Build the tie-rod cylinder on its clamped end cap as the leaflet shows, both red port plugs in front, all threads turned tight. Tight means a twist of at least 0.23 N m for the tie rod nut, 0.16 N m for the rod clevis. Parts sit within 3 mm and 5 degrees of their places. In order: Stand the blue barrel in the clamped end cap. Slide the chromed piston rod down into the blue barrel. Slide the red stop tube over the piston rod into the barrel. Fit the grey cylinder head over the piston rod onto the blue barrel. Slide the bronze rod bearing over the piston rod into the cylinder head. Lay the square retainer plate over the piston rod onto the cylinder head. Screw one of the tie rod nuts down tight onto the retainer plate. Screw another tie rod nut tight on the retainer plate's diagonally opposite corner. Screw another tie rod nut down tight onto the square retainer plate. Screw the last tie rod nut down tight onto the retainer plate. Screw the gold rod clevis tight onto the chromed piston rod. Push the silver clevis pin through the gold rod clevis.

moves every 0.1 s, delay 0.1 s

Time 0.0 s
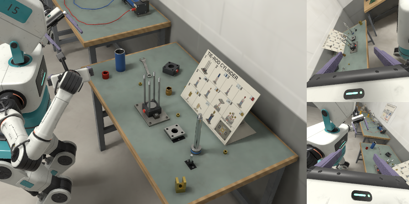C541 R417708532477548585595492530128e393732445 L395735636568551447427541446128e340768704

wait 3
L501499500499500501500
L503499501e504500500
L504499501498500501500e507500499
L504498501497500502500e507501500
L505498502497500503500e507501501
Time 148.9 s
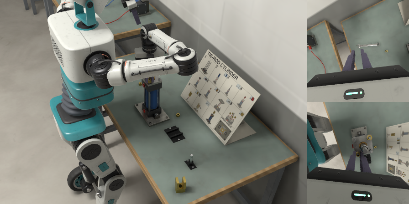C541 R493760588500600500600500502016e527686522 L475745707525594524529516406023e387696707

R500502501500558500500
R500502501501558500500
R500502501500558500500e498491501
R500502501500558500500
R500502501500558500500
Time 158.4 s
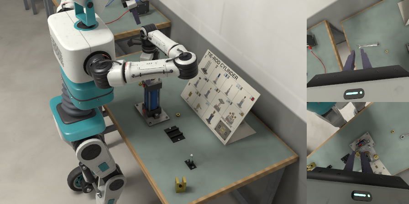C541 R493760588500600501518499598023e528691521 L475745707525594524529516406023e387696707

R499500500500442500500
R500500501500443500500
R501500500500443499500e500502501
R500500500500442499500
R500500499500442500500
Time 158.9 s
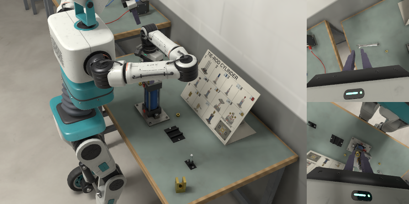C541 R493760588500600501421500562023e529693522 L475745707524594524529516406023e387696707

R500500500499446500477
R500500500500467500500
R500500500500488500500
hold
hold
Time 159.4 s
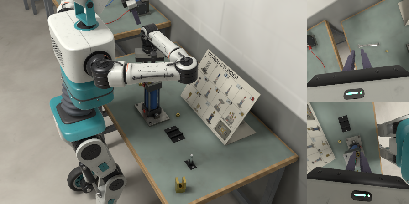C541 R493760588500600500400500492016e529696522 L475745707525594524529516406023e387696707

hold
R500500500500505500500
R500500500500525500500e499494501
R500500500500546500500
R500500500500555500500
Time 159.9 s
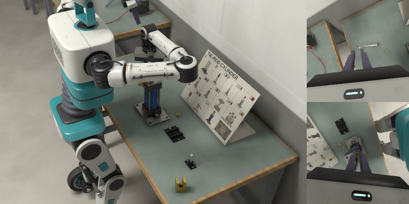C541 R493760588500600500402500518016e529695522 L475745707525594524529516406023e387696707

R500500500500557500500
R499500500500558500500
R499500500500558500500e499493501
R499500500500557500500
R499500500500557500500
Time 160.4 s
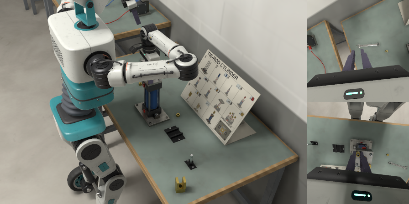C541 R493760588501600500470500595016e528692522 L475745707524594524529516406023e387696707

R499500500500558501500e499494499
R499500500501558501500
R499500501501557500500
R499500501500557500500
R499500501501558500500e499492499
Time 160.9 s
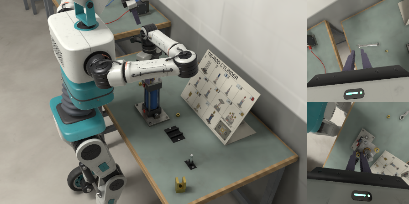C541 R493761588501600500570500571016e528689522 L475745707524594524529516406023e387696707

R499500501501558500500
R499500501501557500500
R500500501501557500500
R500500501501558500500e498491499
R500500501501558500500
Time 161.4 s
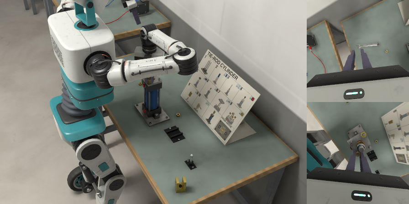C541 R493761588500600500596500470016e527686522 L475745707524594524529516406023e387696707

R500500501501558500500
R500500501501557500500
R500500501500557500500e498492500
R500499501500558500500
R500499501500558499500
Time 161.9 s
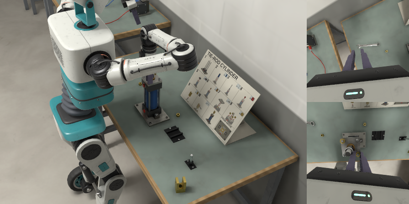C541 R493761588500600500518500402016e526682522 L475745707524594524529516406023e387696707

R500499500500554500510
R500499500500533500507
R500499500500511499500
Re499496500
R501501500500500500500
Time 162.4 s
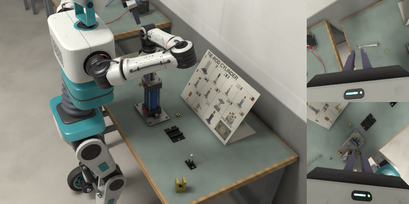C541 R493760588501600500456501410023e526679522 L475745707525594524529516406023e387696707

hold
R500500500
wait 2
R500500500500476500500
R500500500500451500500
R500500500500443500500
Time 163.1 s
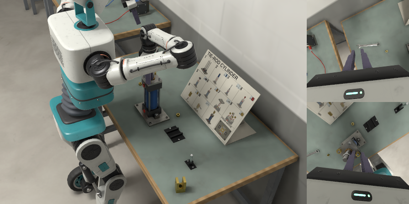C541 R493760588500600500480500402023e526679522 L475745707525594524529516406023e387696707

R500501500500443500500e502506499
R500500500500442500500
R500500500500442500500
R500500500500443500500
R500500500500443499500e501505501
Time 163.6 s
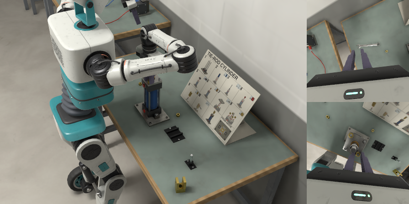C541 R493760588500600500578500437023e527684521 L475745707525594524529516406023e387696707

R500500500500442499500
R500500500500442500500
R500501500500443500500
R501500500500443500500e501504499
R500500500499442500500
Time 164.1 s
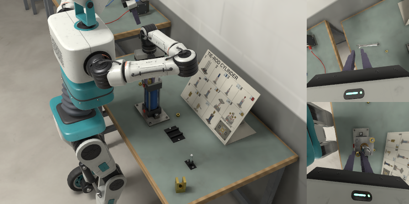C541 R493761588500600501592499539023e528688522 L475745707524594524529516406023e387696707

R500500500499442500500
R499500500500442500500
R499501501500442500500e501505500
R500500500500443500500
R500500500500443500500
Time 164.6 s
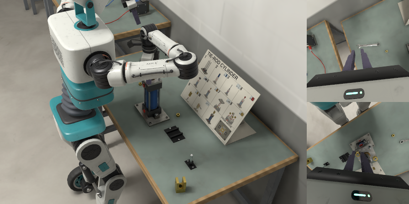C541 R493760588500600500507500600023e528691522 L475745707524594524529516406023e387696707

R500500500500442500500
R500500500499442500500e501503501
R500500500500443499500
R500500500500443499500
R500501500500442500500
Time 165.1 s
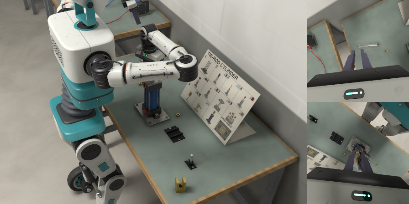C541 R493760588500600501415500553023e529694522 L475745707525594524529516406023e387696707

R500500500500446500477e500501500
R500500500500467500500
R500500500500488499500
hold
R500500500500504500500
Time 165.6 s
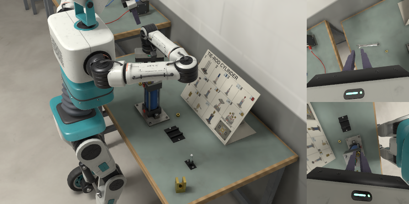C541 R493760588500600501400500492016e529695522 L475745707525594524529516406023e387696707

R500500500500525500500
R500500500500546500500
R500500500500556500500
R500500500500558500500
R500500500500557501500e499493499
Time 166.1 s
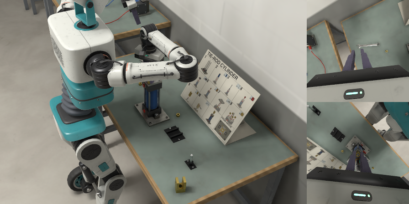C541 R493760588501600500418500557016e529694522 L475745707524594524529516406023e387696707

R500500500500557501500
R499500500500558500500
R499500500500558500500
R499500500500557500500e500494498
R499500500501557500500
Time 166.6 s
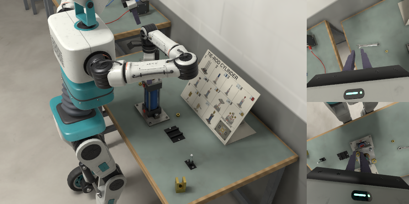C541 R493760588500600500513500599016e528691522 L475745707524594524529516406023e387696707

R500500500501558500500
R500500500501558500500e499494498
R500500501501558500500
R500500501501557500500
R500500501501557500500e498492500
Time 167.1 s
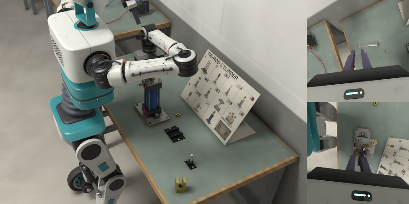C541 R493761588500600500594500534016e528688522 L475745707525594524529516406023e387696707

R500500501501558500500
R500500501501558500500
R500500501501557500500
R500500501501557500500e498492499
R500500501500558500500
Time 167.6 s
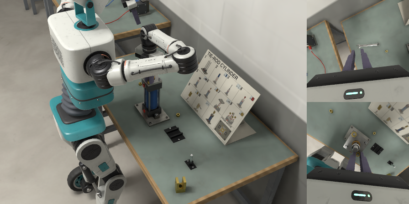C541 R493761588500600500574500433016e527685522 L475745707524594524529516406023e387696707

R500500500500558500500
R500499500500558500500e497490500
R500499500500557500500
R500499500500553500510
R500499500500533500507
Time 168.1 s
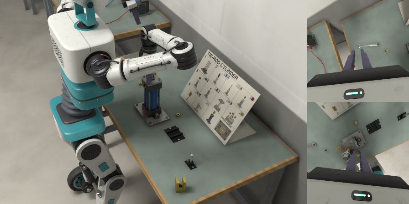C541 R493761588500600500475500403016e526680522 L475745707524594524529516406023e387696707

R500499500500512499500
hold
R500500500500500500500
hold
hold
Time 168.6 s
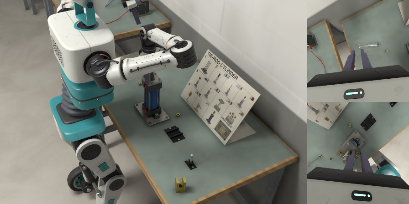C541 R493760588500600500456500410023e525679522 L475745707525594524529516406023e387696707

R500500500500475500500
R500500500500451500500
R500500500500443500500e502506499
R500500500500443500500
R500500500500443500500
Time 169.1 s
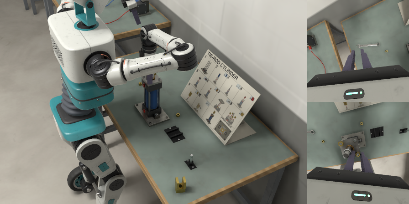C541 R493760588500600500523500403023e526681522 L475745707525594524529516406023e387696707

R500501500500442500500
R500501500500442500500
R500500500500443499500e501504501
R500500500500443500500
R500500500500442500500
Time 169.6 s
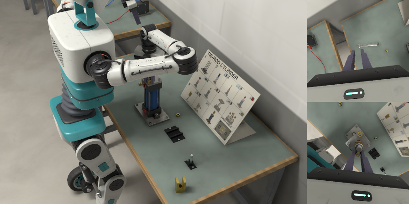C541 R493760588501600500597500475023e527685522 L475745707525594524529516406023e387696707

R501500500500442500500
R500500500500442500500e500503501
R500500500500443500500
R500500500500443500500
R498500502500442500500
